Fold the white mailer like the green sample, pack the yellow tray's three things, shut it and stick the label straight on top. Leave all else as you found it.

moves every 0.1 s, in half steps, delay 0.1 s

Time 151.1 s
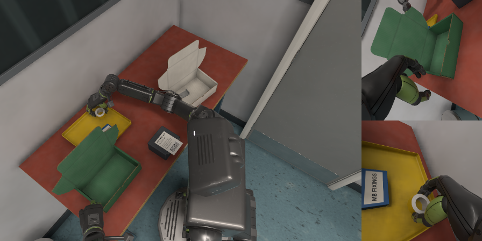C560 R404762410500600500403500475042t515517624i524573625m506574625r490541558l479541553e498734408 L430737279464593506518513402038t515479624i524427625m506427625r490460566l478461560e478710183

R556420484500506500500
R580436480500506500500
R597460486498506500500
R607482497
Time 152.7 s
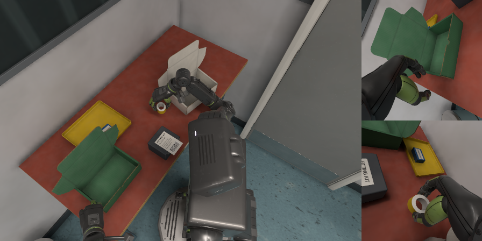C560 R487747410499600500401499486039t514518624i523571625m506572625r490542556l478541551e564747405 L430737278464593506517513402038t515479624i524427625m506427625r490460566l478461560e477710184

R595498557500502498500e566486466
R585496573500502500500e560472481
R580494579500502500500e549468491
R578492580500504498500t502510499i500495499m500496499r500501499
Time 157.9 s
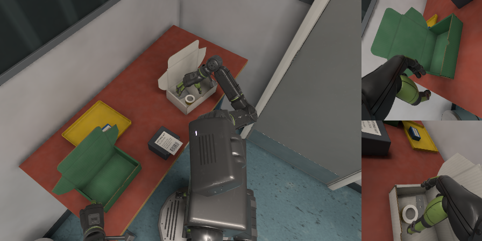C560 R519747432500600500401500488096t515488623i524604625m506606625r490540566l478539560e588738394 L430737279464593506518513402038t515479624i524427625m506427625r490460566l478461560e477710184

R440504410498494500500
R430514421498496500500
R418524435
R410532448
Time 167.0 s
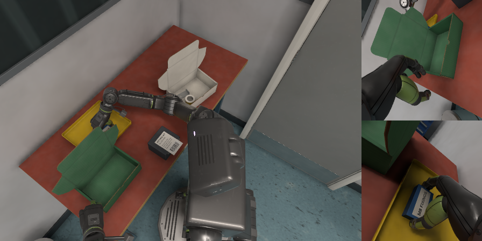C560 R414768384500600500436500423079t514501624i524595625m506595625r490540559l479539553e499737407 L430737278464593506518513402038t515479624i524427625m506427625r490460566l478461560e478710183

R513428504500504500500
R530424510500510500500r499501499l500501499
R558444522500518500500
R585470532500528500500
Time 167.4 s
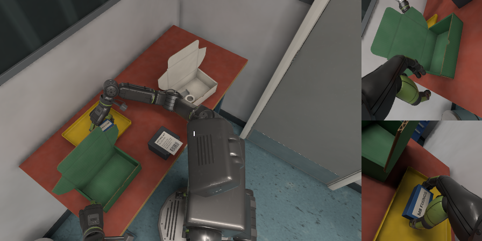C560 R418755385499600500432500426079t514501624i524595625m506595625r490541557l479540552e500734410 L430737278464593506518513402038t515479624i524427625m506427625r490460566l478461560e478710183

R599486538498534500500i500490501r500501499l500501499
R601490540498534498500
R601492540500534498500e616484536
R600492536500532498500e619482525
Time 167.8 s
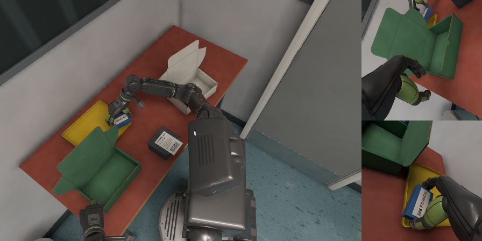C560 R439752394500600500416499445079t514501624i524595625m506595625r490542556l478541551e522733420 L430737279464593506517513402038t515479624i524427625m506427625r490460566l478461560e478710183

R600492534500532498500e611502502
R600490536500534498500e602524479
R600492538500534498500
R603492540500534498500
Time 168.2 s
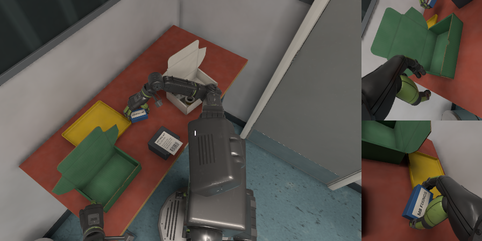C560 R462750402499600499405499470079t514501624i524595625m506595625r490542556l478541551e551735419 L430737278464593506518513402038t515479624i524427625m506427625r490460566l478461560e478710183

R602492538500530498500
R602492538500524498500
R602488536500514498500
R604486533500502498500
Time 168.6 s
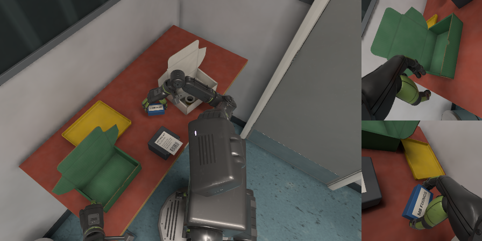C560 R484748410499600500401499487079t514501624i524595625m506595625r490542556l478541551e568742407 L430737279464593506517513402038t515479624i524427625m506427625r490460566l478461560e477710184

R604484533500496498500
R602484534500494498500
R600486536500494498500e560486465
R597488543e568468470
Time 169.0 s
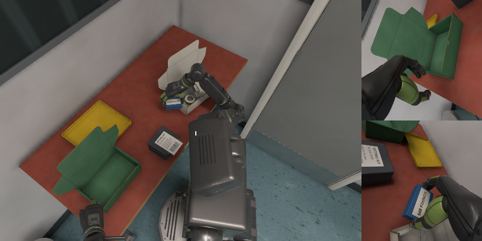C560 R502745417499600500401499485079t514501624i524595625m506595625r490542556l478541551e577744399 L430737279464593506517513402038t515479624i524427625m506427625r490460566l478461560e477710184

R587492558500504498500e551472478
R573496574500512500500
R563502584500518500500
R555506589500520498500
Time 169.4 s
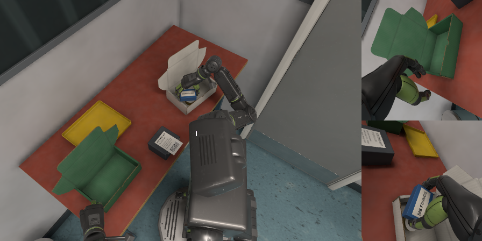C560 R521743433499600500400499492079t514501624i524595625m506595625r490542556l478541551e588738394 L430737278464593506517513402038t515479624i524427625m506427625r490460566l478461560e477710184

R554506591500522498500
R554504591500522500500
R555504589500522500500
R553504587500522498500
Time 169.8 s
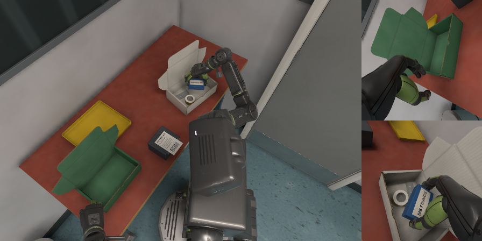C560 R533745453499600499400499508079t514501624i524595625m506595625r490542556l478541551e588735398 L430737279464593506517513402038t515479624i524427625m506427625r490460566l478461560e477710183

R535502560502514498500
R513502522
hold
hold
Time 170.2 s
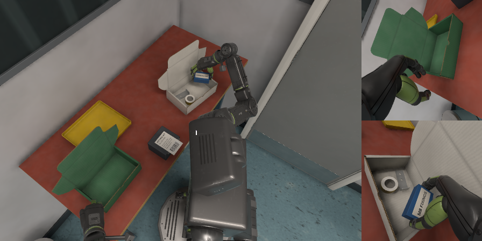C560 R538745461500600500401500514079t514501624i524595625m506595625r490542556l478541551e587732400 L430737279464593506517513402038t515479624i524427625m506427625r490460566l478461560e477710183

hold
Rt502517500r500501499l500501500
hold
R498498498
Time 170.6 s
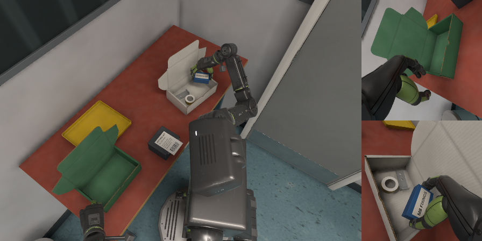C560 R538745460500600500401500514079t515501624i524595625m506595625r490543556l478542551e587733400 L430737279464593506518513402038t515479624i524427625m506427625r490460566l478461560e477710183

hold
hold
R498528498
R498558498
R500572498
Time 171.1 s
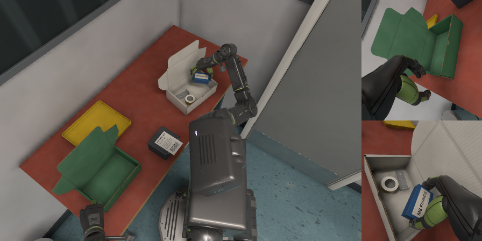C560 R537750461500600500401500514079t515501624i524595625m506595625r490543555l478542551e587735398 L430737279464593506518513402038t515479624i524427625m506427625r490460566l478461560e477710184

R500570498
R498564498
R498556498
R499542496
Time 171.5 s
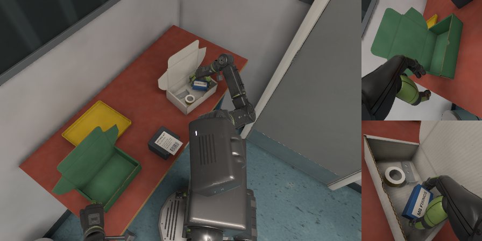C560 R537763461500600500401500514079t515501624i524595625m506595625r490543555l478542551e586739395 L430737279464593506517513402038t515479624i524427625m506427625r490460566l478461560e477710184

R499526496
R500510498
hold
hold
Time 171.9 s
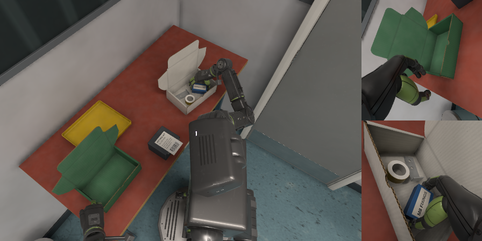C560 R537769460500600500401500514079t515501624i524595625m506595625r490543555l478542551e585742393 L430737278464593506517513402038t515479624i524427625m506427625r490460566l478461560e477710184

hold
Rt500509500i500495500m500497500
Rt500501500i499500500m500500501
Rt500498500i500502500m500502500
Rt500496500i500504500m500504500
R500502498t500491500i500509500m500509500r500499502l500499501
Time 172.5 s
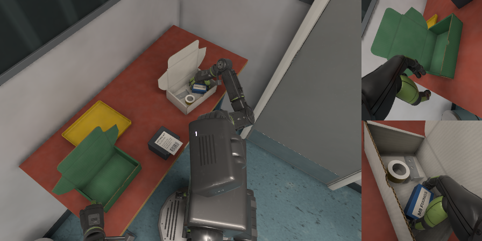C560 R537770460500600500401500514084t515498624i524597625m506597625r490543555l478542551e585742393 L430737278464593506518513402038t515479624i524427625m506427625r490460566l478461560e477710183

Rt500491500r500498506l501498505
Rt500495500i500503500m500504500r500499504l500499503
Rr500497504l501498505
R500478500m500499500r500499505l501499504
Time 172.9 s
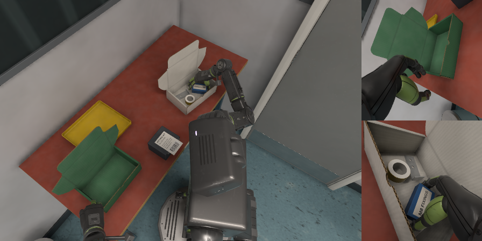C560 R537770460500600500401500514096t515490624i524604625m506605626r490541560l478540554e585742393 L430737279464593506518513402038t515479624i524427625m506427625r490460566l478461560e477710184

R500446500m500499500
R500422498
R497416494r500500502l500500502
R493418481498500500500
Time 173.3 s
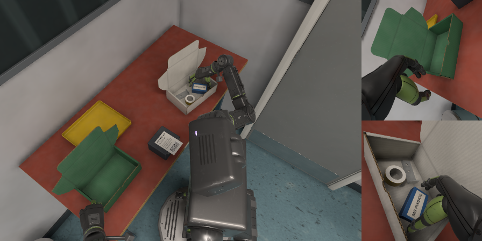C560 R537761460500600500401500514096t515490624i524604625m506604625r490540565l479539558e586739395 L430737279464593506518513402038t515479624i524427625m506427625r490460566l478461560e477710184

R482420462498498502500r500500501
R473436439497492505500
R462460419491484509500
R456480407488480514500
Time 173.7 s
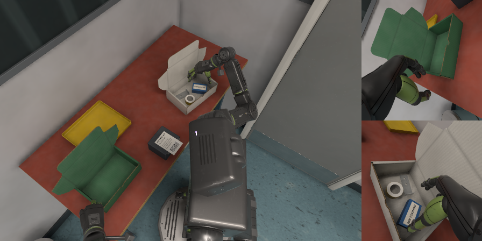C560 R533744451498600498401498510096t515490624i524603625m506603625r490540566l479539560e588736396 L430737279464593506518513402038t515479624i524427625m506427625r490460566l478461560e477710184

R456488403486478516500e500522474
R454492404486476516500e516506471
R454492404486476516500e514506474
R453492402484476516500e501518476
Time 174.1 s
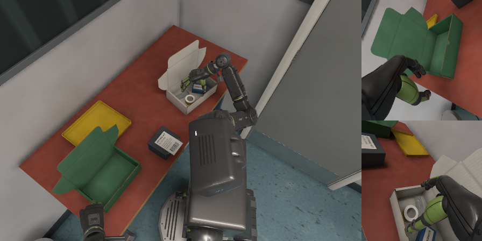C560 R524742432489599489401489496096t515490624i524603625m506603625r490540566l479539560e589739392 L430737279464593506518513402038t515479624i524427625m506427625r490460566l478461560e477710184

R453492402484476516500
R452492404486476516500
R452492404486476516500
R454492404486476516500
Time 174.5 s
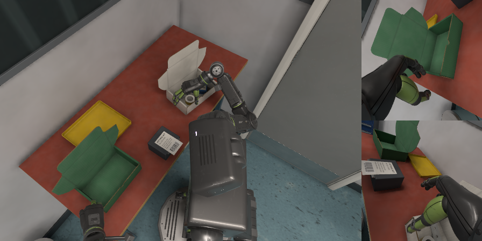C560 R513740408481595475406475479096t515490624i524603625m506603625r490540566l479539560e587745386 L430737278464593506518513402038t515479624i524427625m506427625r490460566l478461560e477710184

R454492406486476516500
R463492427488482514500
R483496464
R497498492498498502500
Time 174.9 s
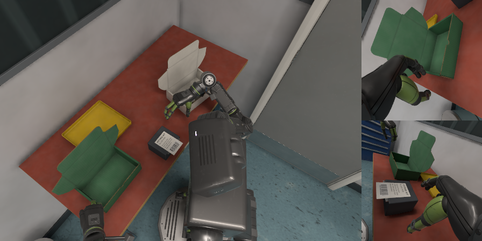C560 R504739390476590464413464468096t515490624i524603625m506603625r490540566l479539560e584749383 L430737278464593506518513402038t515479624i524427625m506427625r490460566l478461560e477710184

hold
hold
hold
hold
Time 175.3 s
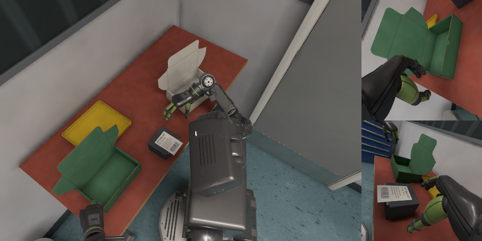C560 R504739390476590464413463468096t515490624i524603625m506603625r490540566l479539560e584749383 L430737278464593506518513402038t515479624i524427625m506427625r490460566l478461560e477710184

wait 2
B499498497
B495492490
R500500502 B488484479
B482475468
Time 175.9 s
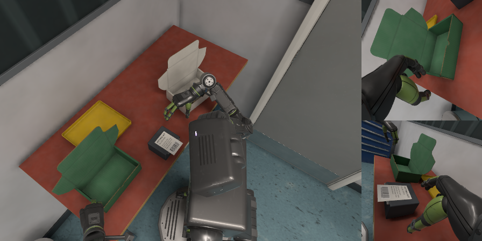C560 R506738391476590464412464468096t515490624i524603625m506603625r490540566l479539560e586749384 L430738280464593507516513402038t515479624i524427625m506427625r490460566l478461560e477710185

B476467457
R509500507498500500500 B471461448
B466456441
B462452435
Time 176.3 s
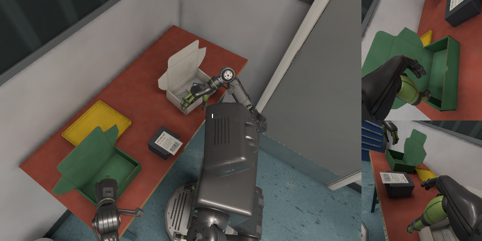C560 R534739410471590467409464482096t515490624i524603625m506603625r490540566l479539560e616749391 L443737311465593511502513401038t515479624i524427625m506427625r490460566l478461560e475710213

R502498498 B460449431
B458447428
B458446427
B459447428
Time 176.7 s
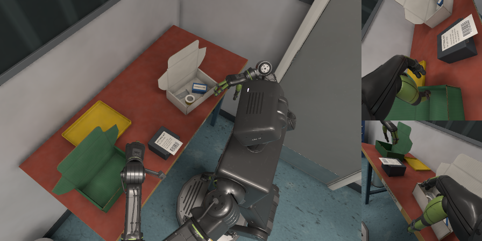C560 R578739428465590474407464501096t515490624i524603625m506603625r490540566l479539560e655749392 L469737350469593518481513403038t515479624i524427625m506427625r490460566l478461560e480710248

B461450432
B463453437
B467457443
B472463450
